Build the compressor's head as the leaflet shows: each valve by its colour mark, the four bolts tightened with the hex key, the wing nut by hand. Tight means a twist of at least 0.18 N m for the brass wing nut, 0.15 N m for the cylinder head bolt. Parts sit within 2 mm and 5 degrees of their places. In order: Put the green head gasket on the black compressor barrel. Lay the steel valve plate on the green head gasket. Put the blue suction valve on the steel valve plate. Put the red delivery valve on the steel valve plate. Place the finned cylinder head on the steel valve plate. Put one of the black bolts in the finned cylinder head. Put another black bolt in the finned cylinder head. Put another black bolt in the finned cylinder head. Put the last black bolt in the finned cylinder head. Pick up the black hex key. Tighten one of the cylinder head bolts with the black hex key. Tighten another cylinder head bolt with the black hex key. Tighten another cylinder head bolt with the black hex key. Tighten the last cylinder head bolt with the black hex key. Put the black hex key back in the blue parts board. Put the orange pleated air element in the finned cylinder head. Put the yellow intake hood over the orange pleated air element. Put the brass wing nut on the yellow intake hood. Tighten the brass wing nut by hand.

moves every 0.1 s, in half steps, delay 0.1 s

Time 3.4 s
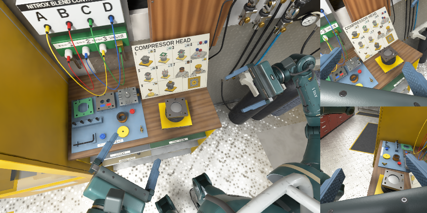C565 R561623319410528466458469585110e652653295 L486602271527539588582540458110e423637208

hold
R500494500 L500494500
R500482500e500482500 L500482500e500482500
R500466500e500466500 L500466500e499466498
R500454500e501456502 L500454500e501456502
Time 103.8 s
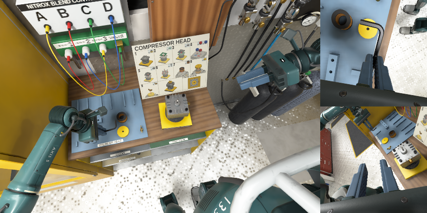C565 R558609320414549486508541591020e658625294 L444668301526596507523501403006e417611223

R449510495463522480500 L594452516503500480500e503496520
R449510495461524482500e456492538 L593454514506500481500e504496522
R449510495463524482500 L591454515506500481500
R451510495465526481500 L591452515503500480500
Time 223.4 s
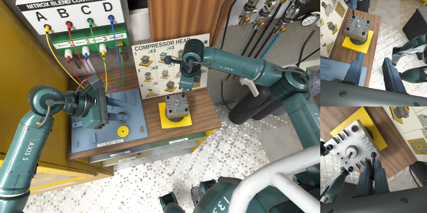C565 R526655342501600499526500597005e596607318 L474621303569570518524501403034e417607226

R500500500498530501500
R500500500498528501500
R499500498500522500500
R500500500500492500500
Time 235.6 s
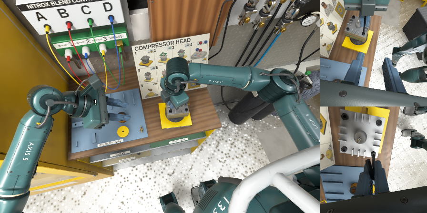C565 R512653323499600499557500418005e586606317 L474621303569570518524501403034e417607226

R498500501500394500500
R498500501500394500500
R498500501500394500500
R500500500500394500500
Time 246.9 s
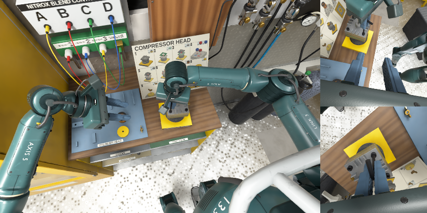C565 R511655322500600501404500529005e586607317 L474621303569570518524501403034e417607225

R500500500500606500500
R500500500502606499500
R500500500502604499500
R501500502500606500500
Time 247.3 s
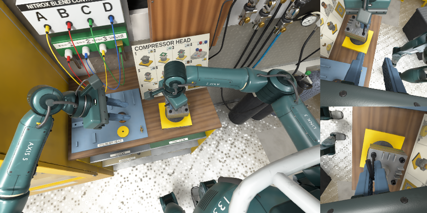C565 R511655322501600501455500589005e585607316 L474621303569570518524501403034e417607225

R501500502500606500500
R501500502502606499500
R500500500502606499500
R501500502500606500500
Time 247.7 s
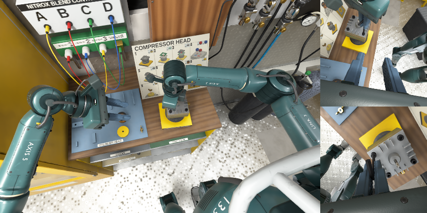C565 R511655323501600500534500594005e585607316 L474621303569570518524501403034e417607225

R501500502500606500500
R501500502500608500500
R501500502502606499500
R503500501502606499500
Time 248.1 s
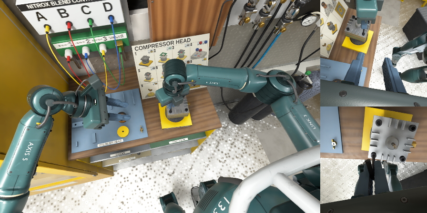C565 R511655323501600499592500539005e585608316 L474621303569570518524501403034e417607225

R502500499502608499500
R503500501500606500500
R503500501500606500500e504510500
R502500499500606500500
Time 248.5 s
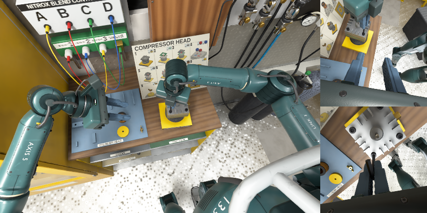C565 R511655323499600498592500460005e586608317 L474621303569570518524501403034e417607225

R502500499499606498500
R500500500499584498500
R500500500500540500500
hold
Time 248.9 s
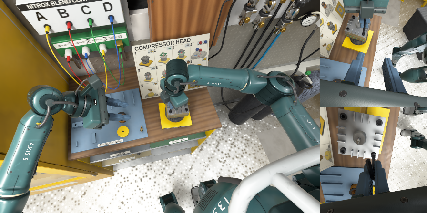C565 R511655323499600499547499412005e586610317 L474621303569570518524501403034e417607225

R500500500500500500500
hold
R500496500
R500490500
R500488500500476500500
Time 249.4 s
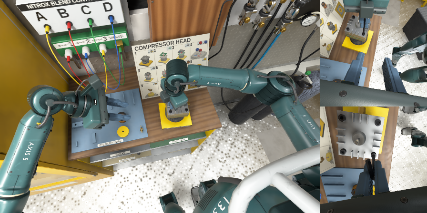C565 R511655323499600499546499411005e586610317 L474621303569570518524501403034e417607226

R500494500500432500500
R500500500500402500500
R500500500500396500500
R498500501500396500500
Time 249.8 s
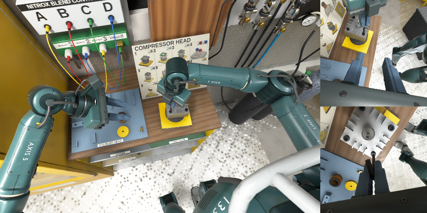C565 R511653323500600498585499448005e586608317 L474621303569570518524501403034e417607226

R498500501500394500500
R498500501500394500500
R500500500500394500500
R499500498500392500500
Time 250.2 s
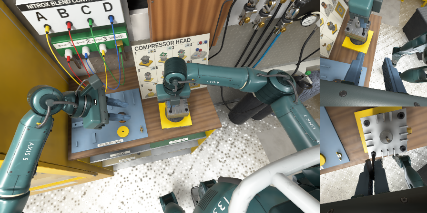C565 R511653323501600499597499526005e585608316 L474621303569570518524501403034e417607226

R499500498500392500500
R499500498500394500500
R499500498500394500500
R500500500500394500500
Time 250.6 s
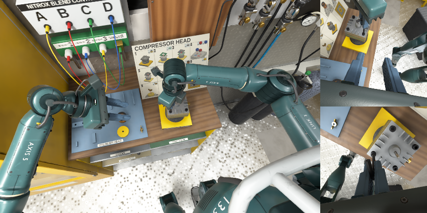C565 R511653323502600500547499588005e584607316 L474621303569570518524501403034e417607226

R500500500500394500500
R500500500498394501500
R499500498498394501500
R500500500500394500500
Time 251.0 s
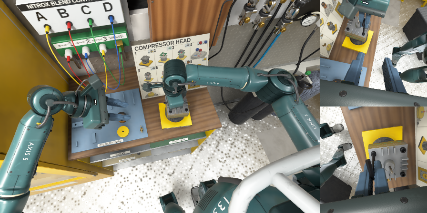C565 R511653322501600501468500595005e585606316 L474621303569570518524501403034e417607225

R502500499500394500500
R502500499500394500500
R502500499500392500500
R500500500500394500500
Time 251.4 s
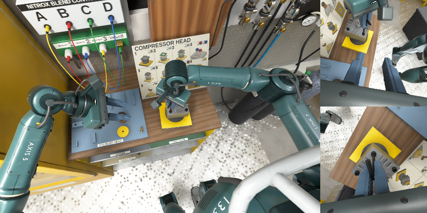C565 R511654322500600501409499542005e586606317 L474621303569570518524501403034e417607225

R500500500500394500500
R501500502500394500500
R503500501499394498500
R503500501499394498500
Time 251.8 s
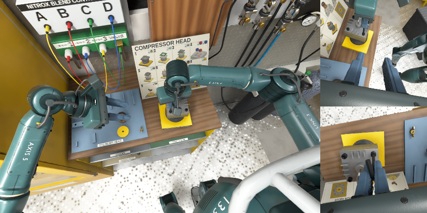C565 R511654322499600501407499463005e587606317 L474621303569570518524501403034e417607225

R500500500500394500500
R500500500500418500500
R500500500500460500500
hold
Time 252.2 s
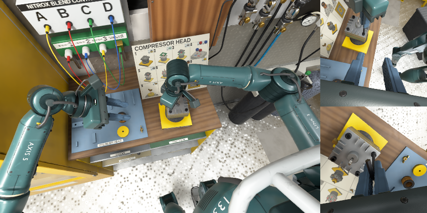C565 R512654322499600500450499413005e587606317 L474621303569570518524501403034e417607225

hold
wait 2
R499502498
R499506498
R500508500
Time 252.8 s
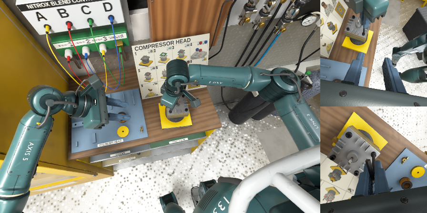C565 R512654322499600500451499413005e587606317 L474621303569570518524501403034e417607226

R500506500
R500502500500506500500
R500500500500544500500
R500500500500586500500
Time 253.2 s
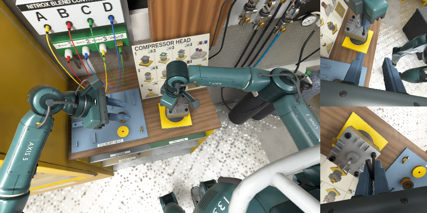C565 R511655322499600500446500416005e587606317 L474621303569570518524501403034e417607226

R499500498500604500500
R499500498500606500500e498510501
R497500499500606500500
R498500501500606500500
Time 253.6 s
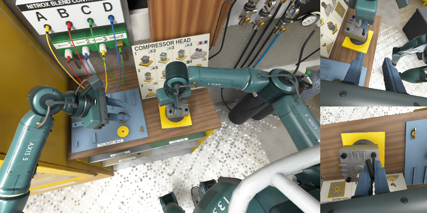C565 R511655322499600501402500478005e586607317 L474621303569570518524501403034e417607225

R498500501501606502500
R500500500501606502500
R498500501501608502500
R498500501500606500500
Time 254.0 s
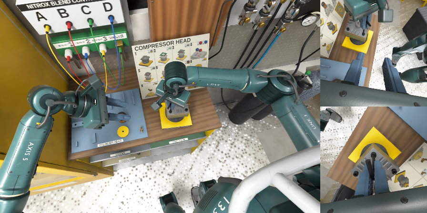C565 R511655322500600501417500556005e585608316 L474621303569570518524501403034e417607226

R498500501500606500500
R498500501501608502500
R500500500501608502500
R500500500500606500500
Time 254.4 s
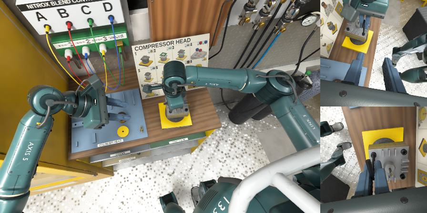C565 R511655322501600501485500599005e585608316 L474621303569570518524501403034e417607226

R498500501500606500500
R500500500500606500500
R500500500500500500500
hold
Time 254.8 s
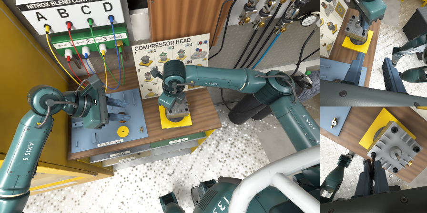C565 R511655323501600500552500585005e584608316 L474621303569570518524501403034e417607226

hold
hold
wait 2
R500500500500508500500
R500500500500542500500
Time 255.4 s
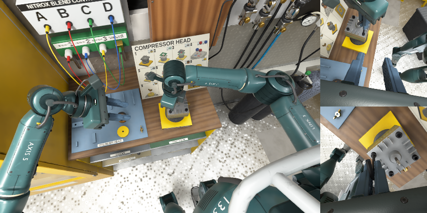C565 R511655323502600500535500594005e584608316 L474621303569570518524501403034e417607226

R500500500500580500500
R500500500500598500500
R501500502500602500500
R501500502500602500500
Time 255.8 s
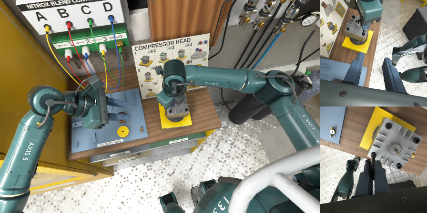C565 R511655323501600499576500564005e584608316 L474621303569570518524501403034e417607226

R500500500500600500500
R502500499502600499500
R502500499502602499500
R502500499500600500500
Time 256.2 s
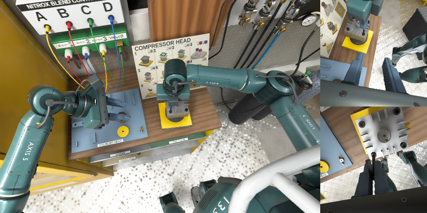C565 R511655323500600498600499492005e585609316 L474621303569570518524501403034e417607226

R502500499500602500500
R500500500500600500500
R500500500500594500500
R500500500500558500500
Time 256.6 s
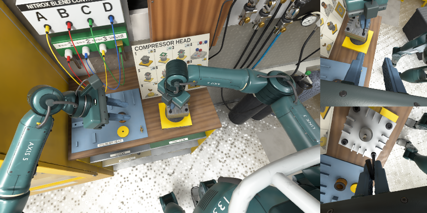C565 R511655323499600499566500425005e586609317 L474621303569570518524501403034e417607226

R500500500500520500500
hold
hold
R500492500
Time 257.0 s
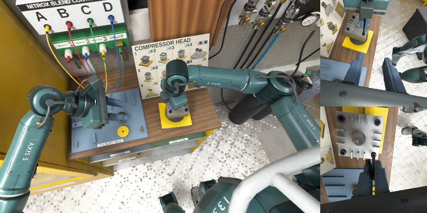C565 R511655323499600499545500411005e586609317 L474621303569570518524501403034e417607226

R500488500500494500500
R500490500500456500500
R500496500500414500500
R500500500500396500500
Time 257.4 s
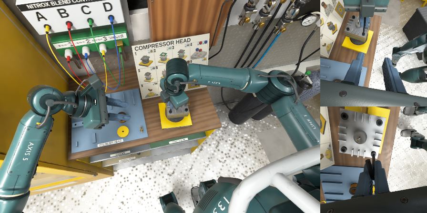C565 R511654323499600499557500418005e586608317 L474621303569570518524501403034e417607226

R498500501500394500500
R498500501500394500500
R500500500500394500500
R500500500500394500500e496502500
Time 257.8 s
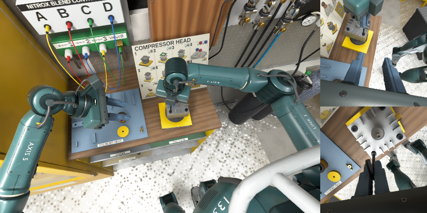C565 R511653323500600499599500484005e585608316 L474621303569570518524501403034e417607226

R497500499500394500500
R499500498500394500500
R500500500500394500500
R500500500500394500500
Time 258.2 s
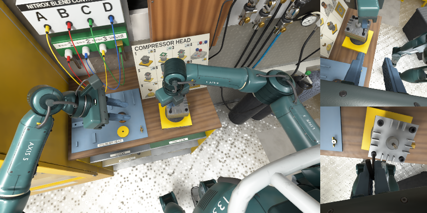C565 R511654323501600499579500561005e585608316 L474621303569570518524501403034e417608226

R499500498500394500500
R499500498500394500500
R500500500500392500500
R500500500499392498500
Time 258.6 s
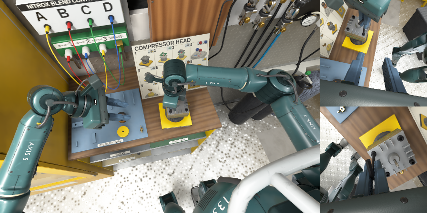C565 R511654322501600501510499599005e585607316 L474621303569570518524501403034e417608226

R500500500499394498500
R501500497500394500500
R502500499498394501500
R500500500500394500500
